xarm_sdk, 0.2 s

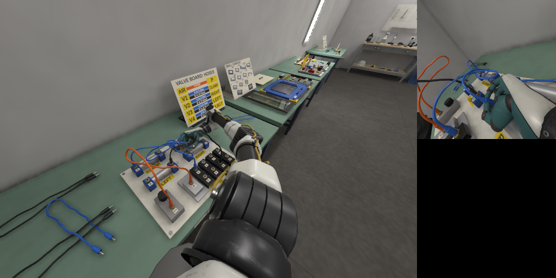R 344 -490 79, -22 91 -34, 97 24 0, 1, tips 14 35 106, 19 56 108, 7 45 63, -10 44 56, -22 42 51. Base. Head -64 40. Camera 47 -85 588, 30 -68 -67, -90 -43 4
arm.set_servo_cartesian([344.0, -489.5, 79.4, 179.9, -70.2, 103.9])
arm.set_gripper_position(8)
arm.move_thumb(13.8, 35.0, 105.7)
arm.move_index(19.2, 56.3, 108.2)
arm.move_middle(6.7, 45.4, 62.7)
arm.move_ring(-9.9, 43.5, 55.9)
arm.move_little(-21.9, 41.7, 50.8)
base.move(0.0, 0.0, 0.0)
head.move(-64.4, 40.4)

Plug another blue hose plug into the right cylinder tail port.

arm.set_servo_cartesian([344.6, -487.5, 81.0, 179.9, -70.1, 104.0])
arm.set_gripper_position(5)
arm.move_thumb(15.8, 44.0, 101.6)
arm.move_index(21.2, 43.3, 99.2)
arm.move_middle(6.7, 45.4, 61.7)
arm.move_ring(-10.4, 42.8, 55.3)
arm.move_little(-21.9, 42.6, 49.8)
base.move(0.0, 0.2, 0.0)
